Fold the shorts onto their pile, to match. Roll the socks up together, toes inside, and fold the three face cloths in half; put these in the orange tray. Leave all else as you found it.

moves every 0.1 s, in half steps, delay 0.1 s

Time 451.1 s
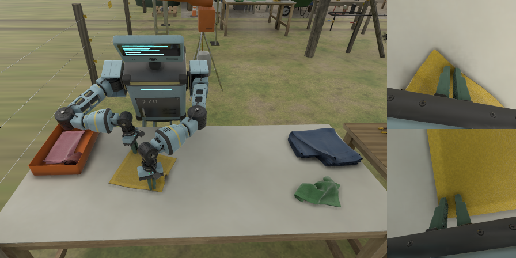C536 R420733514513599500479503402015e335679517 L451733446502600492405500469008e505668504

hold
L494502494500506500500
L491502487500512500500
L489502483500516500500
L489502483500516500500
L489500485500516500500
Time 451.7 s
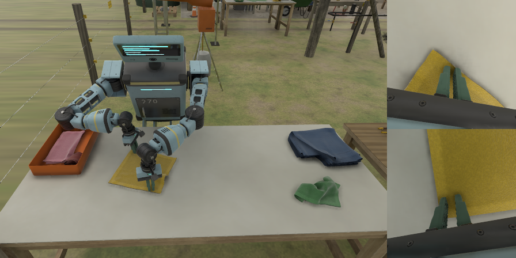C536 R419733514513599501479503402015e335679517 L450733444502600492403500476008e501668505

L489500485498514500500
L493502490498508500500
hold
hold
R500482494500500500507 L504480502500496500511
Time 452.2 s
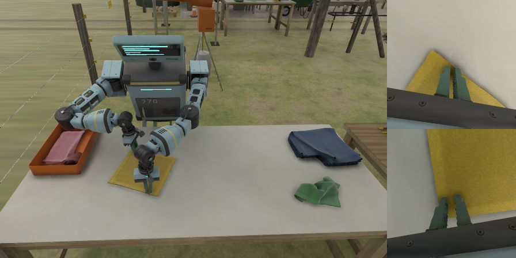C536 R419733514513599501479503402015e335679517 L447733442501600492401500486008e496668505

R501462490500500500515 L508458506500490500522
R501452486 L510448509500488500500
R501454486500500500503 L509454511500486500507
R499470480500502498500 L507468516504480502500e526478497
R497486476500502498503 L507486524506474504504
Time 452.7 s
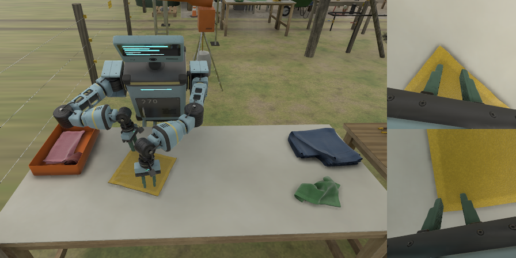C536 R420724511514599500479503402033e335675515 L449723443502600491403500477033e502663504

R495492474500502500500 L508494529506470504500
R495492474498502500504 L508496531508470506503
R498492472498504500500 L508496531508470506500
R498494472498504500503 L508494529506470506503
R498494472 L506494528506470506500
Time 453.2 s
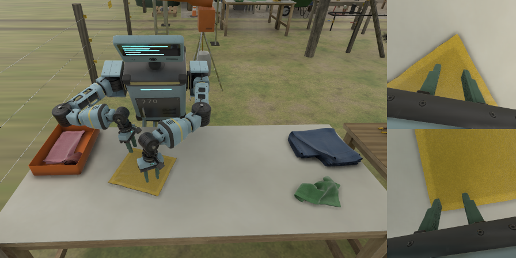C536 R419721503514599499476503403043e334673515 L452720452498600498414497449043e513663504

R495494474498502498503 L506496528508470506504
R495494474 L506496528508470504500
R495492474498504500504 L508494529506470504503
R497492474 L508494529506472506500e534500504
R499492474498502500503 L508494529508470506503e532498504
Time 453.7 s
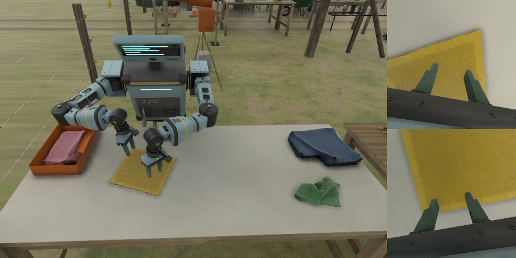C536 R418720496515599498474502403050e334672515 L453719459494600501430497429050e519664504

R497492474498502498500e500490498 L506494528508470504500
R495494474498504498503e500486498 L506494528506470504504
R496494472e500492498 L507494526506470506500
R497494474500502500504 L506496528506470506503
R497492474498502500500 L508494529506470506500
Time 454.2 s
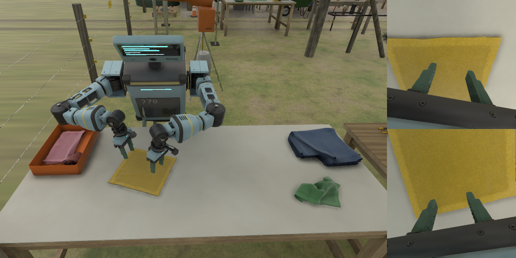C536 R417718489516599496472501404056e334670514 L456717466488599504453498412057e528664506

R497492476498502498500 L507494524506474506500
R499496484 L503496516504484502500
R498500494 L502500506502494500500
hold
hold
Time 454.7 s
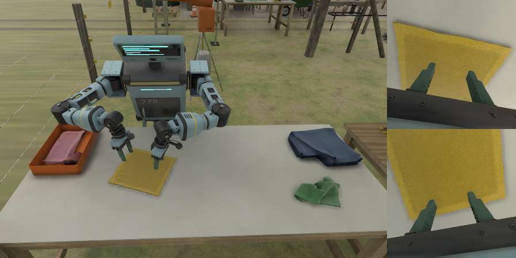C536 R416716484517598495471500404060e335669513 L457716472483599505471500404060e534665507

R500522502 L498522500
R498546502500502500500 L498544500500502500500
R498556500 L498552498
R498554500 L496550498
R498554502 L496552500500502500500
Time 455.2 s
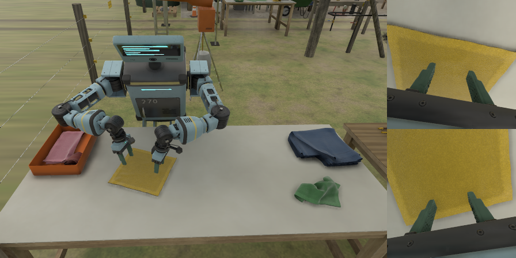C536 R416726484517598495470500405060e335674515 L457725471483598505471500404060e533671508

R498548502500502500500 L498548502
R498530500 L500528500
L500510500
hold
R500504500
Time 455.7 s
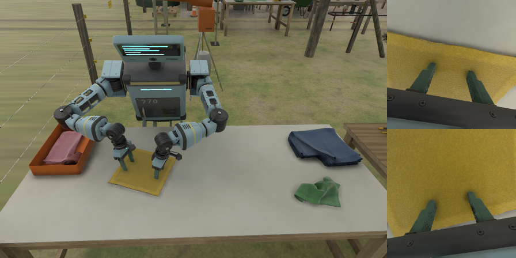C536 R416734485517598495469500405060e335677516 L456733471483598505470500405060e532674509

R500504500500500502490 L500502500500500500491
R500504500500500502490
R500504500500500500500
hold
hold
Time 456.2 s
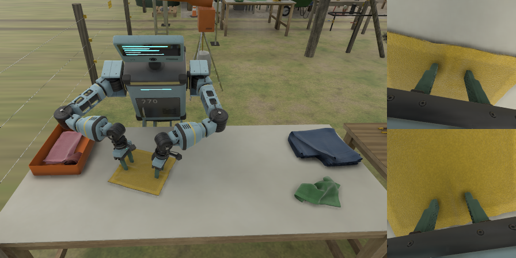C536 R416734485516599495469500405050e335677516 L456733471483598505470500405051e532674509

R498504500500500500494 L500502500500500500493
hold
hold
hold
R500504500500500502492 L502502498500500500492
hold
